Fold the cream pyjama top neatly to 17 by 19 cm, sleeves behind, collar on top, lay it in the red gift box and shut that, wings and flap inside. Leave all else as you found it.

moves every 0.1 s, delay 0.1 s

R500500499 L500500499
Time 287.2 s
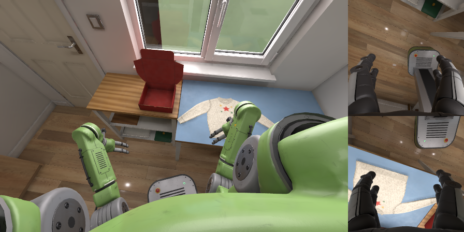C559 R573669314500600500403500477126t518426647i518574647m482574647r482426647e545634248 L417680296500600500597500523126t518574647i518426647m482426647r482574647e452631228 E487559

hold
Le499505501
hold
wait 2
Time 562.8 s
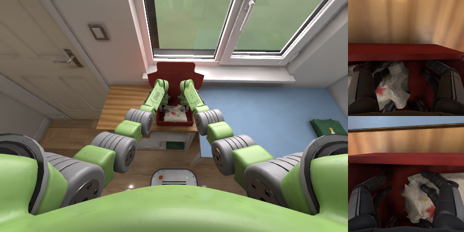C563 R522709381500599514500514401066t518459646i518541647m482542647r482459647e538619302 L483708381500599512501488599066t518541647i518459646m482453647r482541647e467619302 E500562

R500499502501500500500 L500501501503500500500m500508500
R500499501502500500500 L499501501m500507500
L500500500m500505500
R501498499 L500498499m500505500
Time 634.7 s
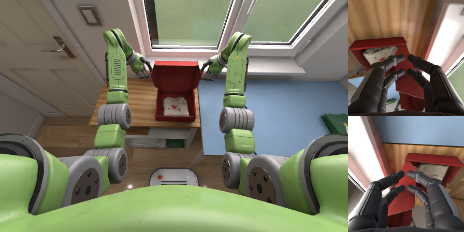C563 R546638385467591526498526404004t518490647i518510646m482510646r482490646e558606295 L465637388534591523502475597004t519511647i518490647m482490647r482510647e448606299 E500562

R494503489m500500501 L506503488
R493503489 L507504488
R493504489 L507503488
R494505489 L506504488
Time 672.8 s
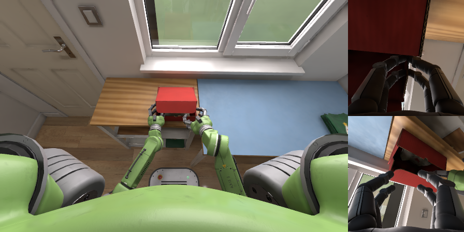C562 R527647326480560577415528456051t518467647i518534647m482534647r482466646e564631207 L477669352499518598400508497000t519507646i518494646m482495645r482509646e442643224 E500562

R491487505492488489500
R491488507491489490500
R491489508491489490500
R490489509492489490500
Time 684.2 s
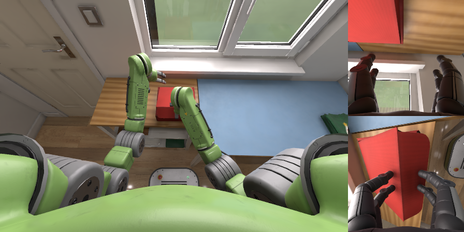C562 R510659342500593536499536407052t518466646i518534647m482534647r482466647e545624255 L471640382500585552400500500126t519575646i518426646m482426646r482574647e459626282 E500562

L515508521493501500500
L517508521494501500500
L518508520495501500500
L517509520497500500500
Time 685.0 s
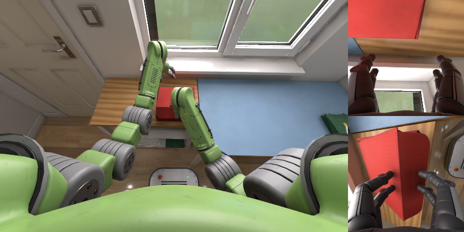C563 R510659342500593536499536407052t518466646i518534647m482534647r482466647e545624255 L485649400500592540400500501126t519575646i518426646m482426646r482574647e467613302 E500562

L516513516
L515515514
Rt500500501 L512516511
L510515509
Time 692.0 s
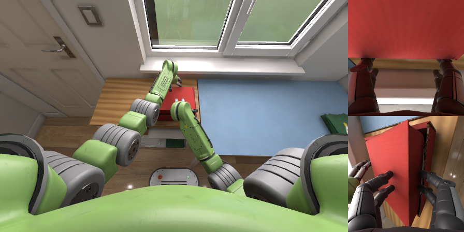C563 R510669347501583555499555417052t518465647i518533646m482534647r482465647e548631248 L496678407500591541400499501126t519574646i518426647m482426646r482574647e473611308 E500562

Lt499501501
hold
Lt500499501
Rm500499500 Lt500499500
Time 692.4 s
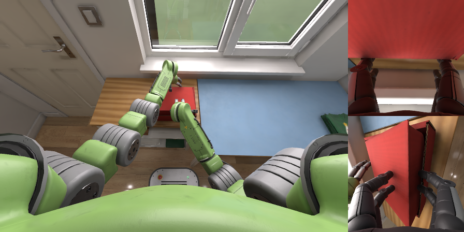C563 R510669347501583556499556417052t518465647i518534646m482534647r482465647e549632247 L496678407500591541400499501126t518575647i518426647m482426646r482574647e473611308 E500562

Rt500502500r500503500 L499496499
R500500499499500500500 L499492500
R500500499497500500500 L499487501
R500500499496500500500t500503500 L499483502
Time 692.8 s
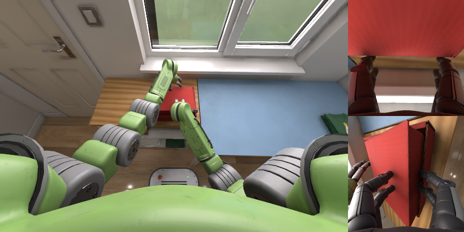C563 R510669347501584555499555416053t518465647i518534647m482534647r482465647e548632248 L496676407500591541400499501126t518574647i518426647m482426646r482574647e473611308 E500562

R500500499496500500500 L498480502
R500501498495500500500m500497499 L496477502
R499501498494500500500t500503499 L492475500
R499501498494500500500r500504499 L488473498500501500500
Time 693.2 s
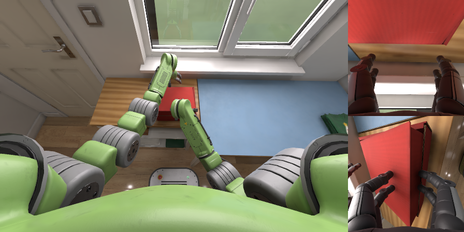C563 R510669347501587549499549413052t518466647i518534647m482534647r482466647e547631250 L495667408500591541400499501126t518574647i518426647m482426646r482574647e473609308 E500562

R500501498493500500500 L483475495500506501500
R500500498492500500500i500501500m500499500 L480476492501511502500
R500500499492500500500i500501500m500501500 L478478490501513503500
R499501498492500500500r500502500 L476480489501513503500
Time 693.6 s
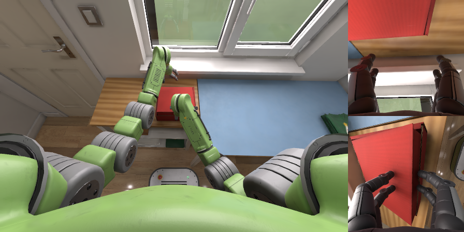C563 R510670346501592539499539408050t518468646i518533646m482532646r482467646e545629254 L487657406503591542401497512126t518574647i518426647m482426646r482574647e468612306 E500562

R500501499492500500500t501500500 L475482488501514503500
R500501499492500500500t500499500 L474485487501514503500
R500500499493500500500t500498500 L474487486500514503500
R500501499493500500500 L474489484500514503500
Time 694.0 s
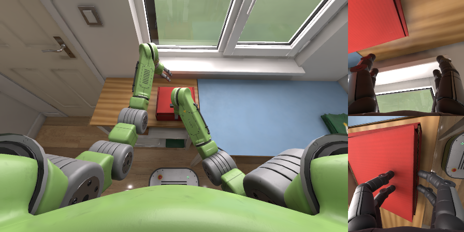C563 R510670346500596528499528404050t519467646i518534646m482533646r482466646e543627259 L477650401508590542406493533126t518574647i518426647m482426646r482574647e462615302 E500562

R500501499492500500500 L475490483501514503500
R500500499492500500500 L475493483501514503500
R500501499494500500500t500500501r500502501 L476494482501514503500
R500502499496500500500 L477496480500514502500
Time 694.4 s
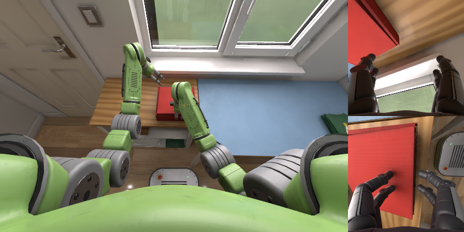C563 R510671345500598518499518402052t519466646i518534646m482533646r482466646e541624265 L466646394513590542415488552126t518574647i518426647m482426646r482574647e456618297 E500562

R500502499497500500500 L478497479500513503500
R500503499 L478497478501513503500
R501504498r500501500 L479499477501514503500
R501504498 L481500476501514503500
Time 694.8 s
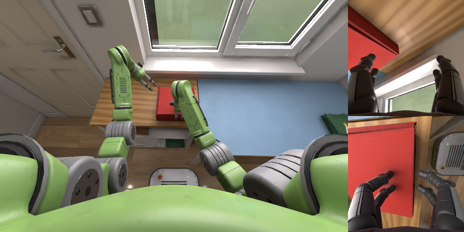C563 R510672345500599514499514401052t519466647i518534646m482533646r482466647e541623267 L456645385518590540428484568126t518574647i518426647m482426646r482574647e450621291 E500562

R501504498 L483500475501514503500
R501504499 L485501475500514503500
R501503499r500502499 L487501477500513502500
R500503499 L489501478500511502500
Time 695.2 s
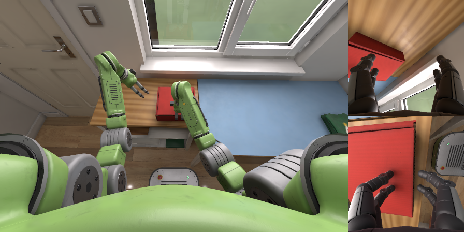C562 R510673345500599514499514401052t519466647i518534646m482533646r482466647e541624267 L449645374522590537445480581126t518574647i518426647m482426646r482574647e447623284 E500562

L491501481500509502500
R501502499 L493502484500508502500
L495501488500506501500
R501501499 L496500492500504501500
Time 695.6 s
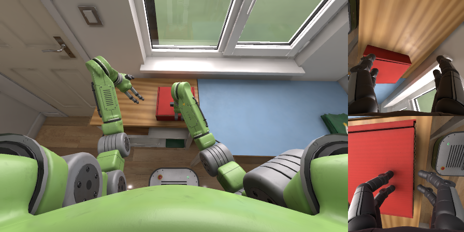C562 R510674345500599514499514401052t519466647i518534646m482533646r482466646e541624267 L445646367524591535457478588126t518574647i518426647m482426646r482574647e445624278 E500562

L498499496
hold
L501500499500500500500
Rr500501501
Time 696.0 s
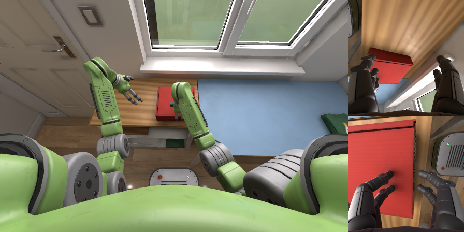C562 R510674345500599514499514401052t519466647i518534646m482533646r482466646e541624267 L444646365525591534459478589126t518574647i518426647m482426646r482574647e445624277 E500562

L501499499
R500501499
R500502499
R501503499
hold
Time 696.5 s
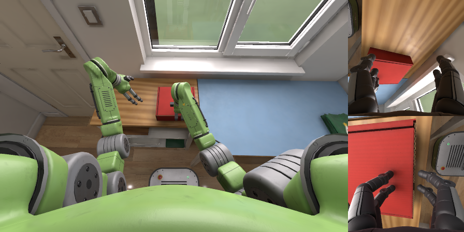C562 R510675345500599514499514401052t519466647i518534646m482533646r482466647e541624267 L444646365525591534459478589126t518574647i518426647m482426646r482574647e445624277 E500562

R501502499
R500502499
hold
R501501499
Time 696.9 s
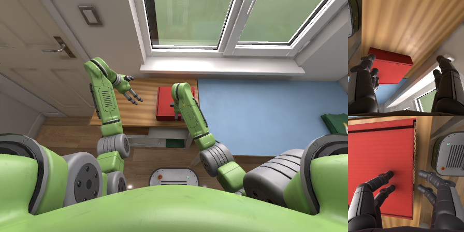C562 R510675345500599514499514401052t519466647i518534646m482533646r482466647e541625266 L444646365525591534459478589126t518574647i518426647m482426646r482574647e445624277 E500562

hold
hold
R500497499t500495500i500505500m500506501r500495500
R500493499t500489500i500511501m500511501r500488500
R500487499t500485499i500516500m500516500r500483499
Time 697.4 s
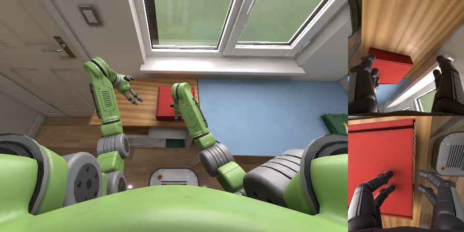C562 R510675345500599514499514401057t519463647i518536647m482536647r482464647e541625266 L444646365525591534459478589126t518574647i518426647m482426646r482574647e445624277 E500562

R501484498t500483500i500517500m500517500r500482500
R503480498t500483500i500518500m500518500r500482500
R505479498t500484500i500518500m500518500r500483500
R509479498501502502500t500483499i500518499m500518499r500483499
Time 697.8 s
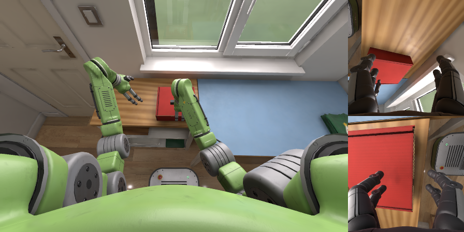C563 R511667345500599514499514401100t519442647i518558647m482558647r482442647e541622267 L444646365525591534459478589126t518574647i518426647m482426646r482574647e445624277 E500562

R514480498502504504500t500488500i500513499m500513499r500487499
R519481498502505504500t500493500
R523484498502505504500
R526487499502505505500t500499500
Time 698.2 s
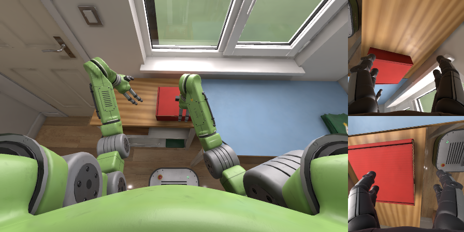C563 R517659344496598517492517402126t519427647i518574646m482574646r482426646e544621264 L444646365525591534459478589126t518574647i518426647m482426646r482574647e445624277 E500562

R528489500502505505500
R529490501502505504500
R530491501502505504500
R530492502502505504500
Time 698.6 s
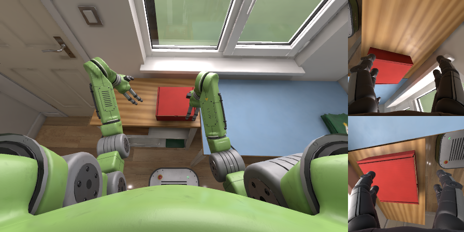C562 R529654345490597521484519403126t519426647i518574646m482574646r482426646e548621261 L444646365525591534459478589126t518574647i518426647m482426646r482574647e444624277 E500562

R529493503502505504500
R528494503502505504500
R528494503502505504500
R527495504502505504500
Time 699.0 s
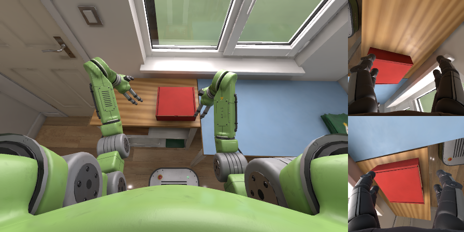C562 R540652346486596524476520405126t519426647i518574646m482574646r482426646e551621260 L444646365525591534459478589126t518574647i518426647m482426646r482574647e444624277 E500562

R526495504503504504500
R526495505503504504500
R526495505502505504500
R524495505502505504500
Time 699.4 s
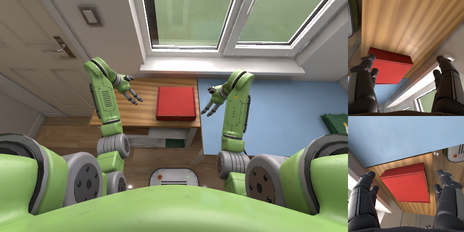C562 R553650349480594529467522408126t519426647i518574646m482574646r482426646e554622260 L444646365525591534459478589126t518574647i518426647m482426646r482574647e444624277 E500562

R521496505502505504500
R518497505502504503500
R515498503501503503500
R511497502501502502500
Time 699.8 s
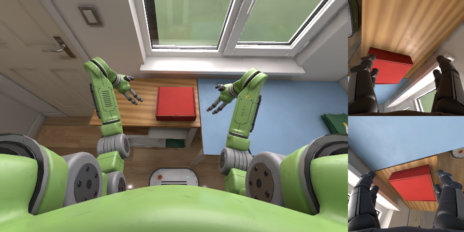C563 R561648351477592533460522411126t519426647i518574646m482574646r482426646e556622262 L444646365525591534459478589126t518574647i518426647m482426646r482574647e444624277 E500562

R508497501501502501500
R504499500
hold
hold
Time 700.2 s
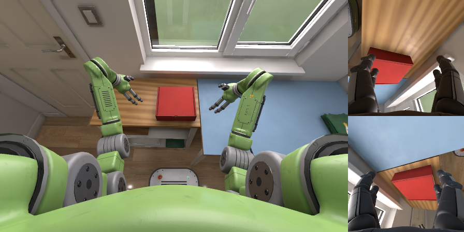C563 R564648352476591534458522412126t519426647i518574646m482574646r482426646e558621263 L444646365525591534459478589126t518574647i518426647m482426646r482574647e444624277 E500562

hold
hold
hold
hold
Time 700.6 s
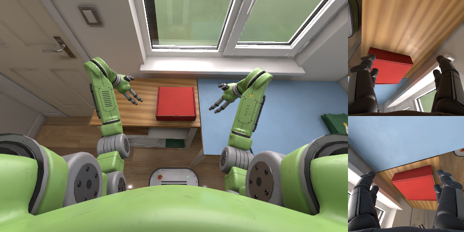C563 R564648352476591534458522412126t519426647i518574646m482574646r482426646e558621263 L444646365525591534459478589126t518574647i518426647m482426646r482574647e444624277 E500562

hold
hold
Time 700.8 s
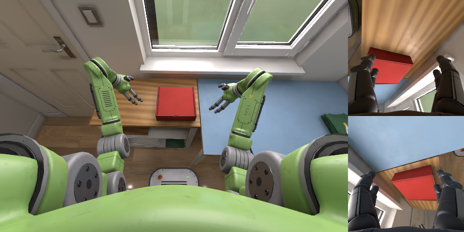C563 R564648352476591534458522412126t519426647i518574646m482574646r482426646e558621263 L444646365525591534459478589126t518574647i518426647m482426646r482574647e444624277 E500562

hold
hold
hold
hold
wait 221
done
